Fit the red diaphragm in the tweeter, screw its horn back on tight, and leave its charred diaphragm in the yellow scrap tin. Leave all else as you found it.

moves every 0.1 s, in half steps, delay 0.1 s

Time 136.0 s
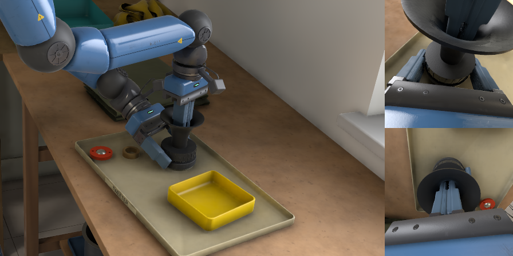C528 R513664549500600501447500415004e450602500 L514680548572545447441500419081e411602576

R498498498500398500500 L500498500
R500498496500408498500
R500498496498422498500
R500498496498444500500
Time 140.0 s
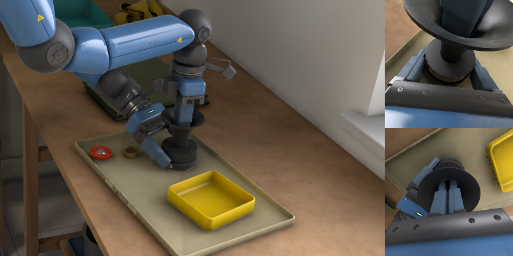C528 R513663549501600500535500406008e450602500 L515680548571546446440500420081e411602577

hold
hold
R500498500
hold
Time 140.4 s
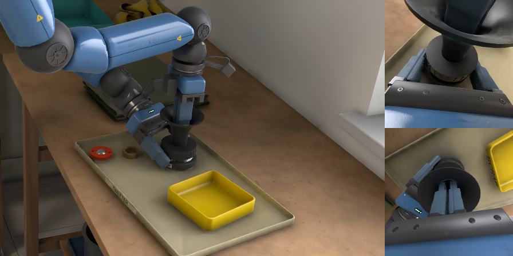C528 R513662549500600500538500407008e449602500 L514680548570546445438500421081e413601577

hold
hold
R500498500
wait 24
R500496500500500500505 L498498500500500500513
R500492500
R498484500
R496478496
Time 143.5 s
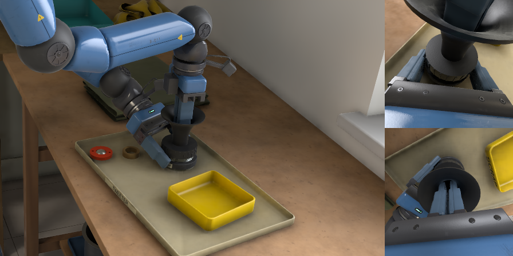C528 R513661549500600500538500407008e450602500 L515680548570546445438500421081e413601577

R490474486500506500500
R483472472500512500500 L496500500
R473476455500518500500 L494498502
R462484437500524500500 L490494506
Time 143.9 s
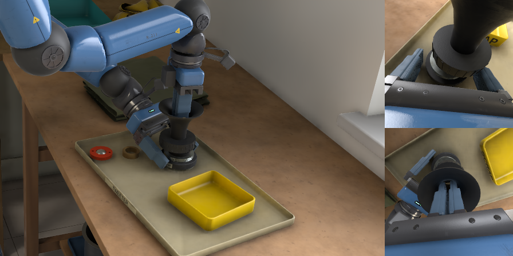C528 R511656546500600500533500406008e447604498 L514680549570546445438500421094e412601577

R454494427500528500500 L482490512
R452502425500530500500 L472484519
R458518435498526500500 L463476529
R469532451498520502500 L455470539
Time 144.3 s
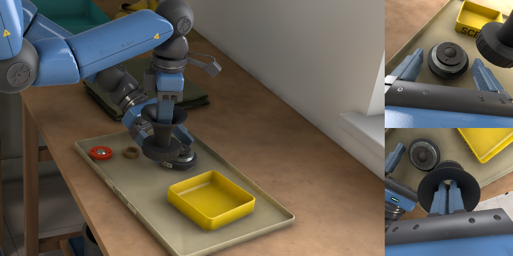C528 R502655531501600501513501401008e436608487 L511678551570546445438500421094e405604577

R481546470500512502500 L455468553
R492554484500506500500 L462466567
R498548494 L470468581
R500536498 L478470593
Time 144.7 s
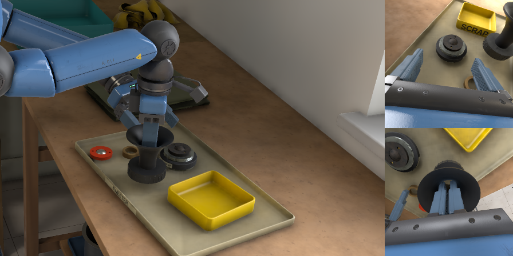C528 R497664523500600500503500400008e429609482 L501670563570546445438500421094e390608578

R500520500 L486474590
R500508500500500500495 L490478580
R500502500 L494484560
R500502500 L497488538
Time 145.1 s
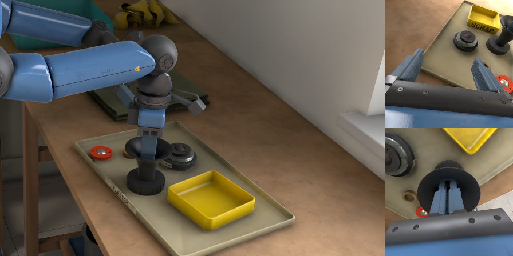C528 R497669523500600500503500400008e428609482 L497665582570546445438500421094e389608582

L498494516
hold
L502500500
hold
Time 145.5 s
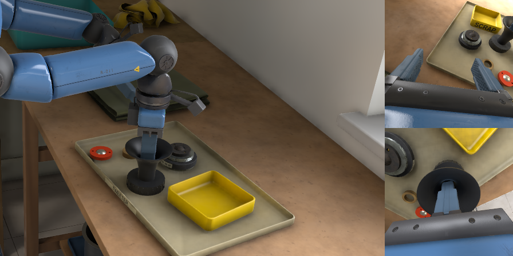C528 R497670523500600500503500400000e429609482 L497663587570546445438500421094e390608583

hold
hold
R498494500
R500488500
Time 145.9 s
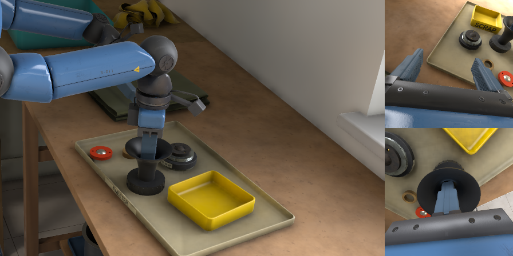C528 R497670523500600500503500400000e429609482 L497663587570546445438500421094e390608584

R500476500
R500464502
R504456510
R513452522500496500540
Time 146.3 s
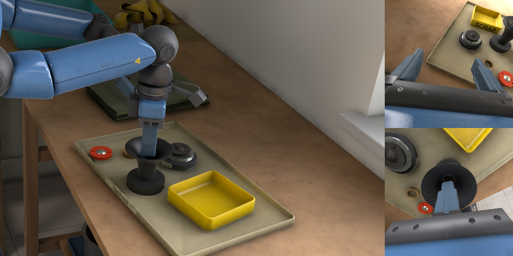C528 R497664524500600500503500400000e428609482 L497663587570546445438500421094e390608584

R525460539500492500540
R535472557500490500540
R546488573500488500540
R550500581500486500540
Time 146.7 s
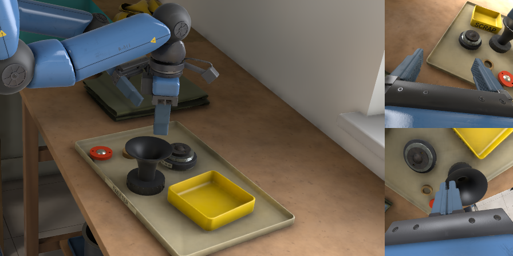C528 R503656534501600500509500400012e436608488 L497663587570546445438500421094e390608584

R542516573500488500540
R531528555500492500534
R521538531500494500500
R510540514
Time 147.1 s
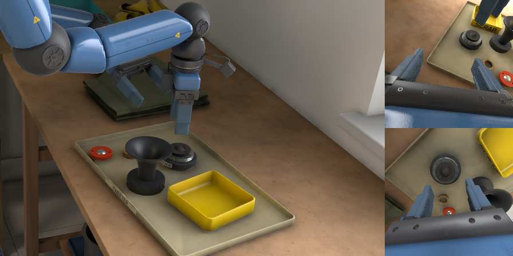C528 R512661548500600499517500401068e448603499 L497663587570546445438500421094e390608584

R502534504
R500524500
hold
R500502500
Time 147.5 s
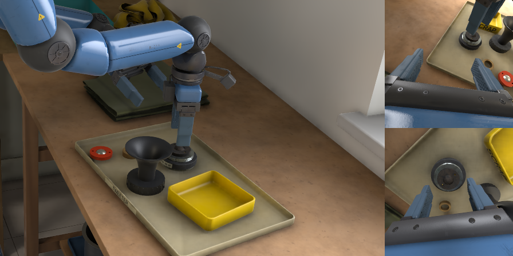C528 R513667549500600500518500402068e450602500 L497663587570546445438500421094e390608584

hold
hold
R500506500
R500514500
R500522500
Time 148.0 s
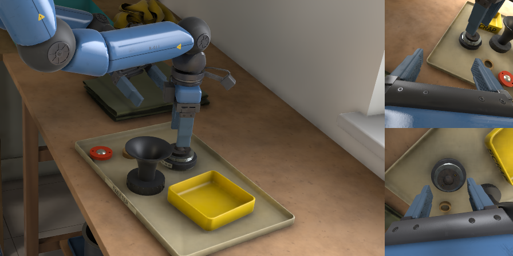C528 R513668549500600500518500402068e450602500 L497663587570546445438500421094e390608584

R500526500
R502528500
R502524500500500500497
R500516500
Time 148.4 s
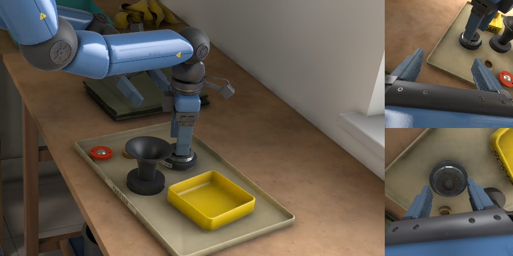C528 R513674549500600500518500402068e451601501 L497663587570546445438500421094e390608584

R500508500
hold
hold
hold
